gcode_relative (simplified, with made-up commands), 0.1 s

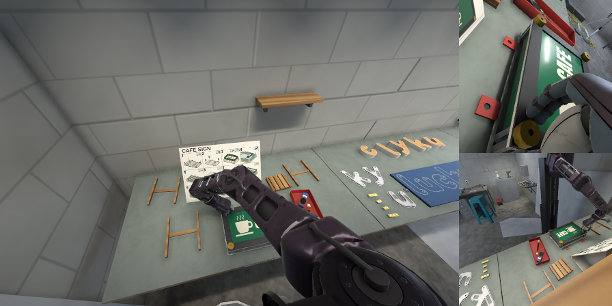R 476 -195 894, 0 0 -100, -57 -82 0, 36, tips 12 15 104, 20 63 105, 6 63 105, -8 34 54, -18 33 49. Base. Head -28 42. Camera 126 -41 1606, 66 -35 -67, -47 -89 0

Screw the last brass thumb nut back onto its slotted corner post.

G91 G1 X0.0 Y0.0 Z0.0 A0.0 B0.0 C0.0 S37.1
